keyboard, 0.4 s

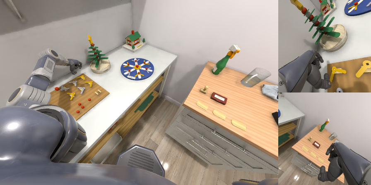R 392 232 126, 0 100 0, 59 0 81, 26, tips 17 19 107, 16 75 107, 6 44 74, -10 40 66, -21 39 60. L -500 507 599, -13 99 3, -23 0 -97, 26, tips 17 -19 107, 16 -75 108, 6 -44 74, -10 -40 66, -21 -39 59. Base. Head 16 53. Camera 585, 0 80 60, 100 0 0

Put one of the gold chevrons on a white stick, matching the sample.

L> f8 w1 x7 thumb 0 -6 0 index 0 4 0
